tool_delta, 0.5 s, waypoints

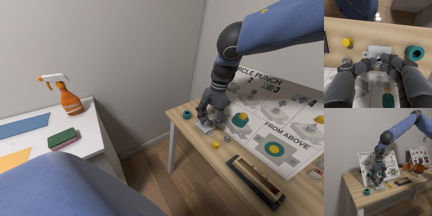R 218 410 408, 0 100 0, -53 0 85, 9, tips 0 -16 176, 15 16 178, -15 15 178. Base. Camera 1286, 0 63 78, 100 0 0

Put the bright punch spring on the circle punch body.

R500500507500500500491t500507497i500494498m500496498 B500500500
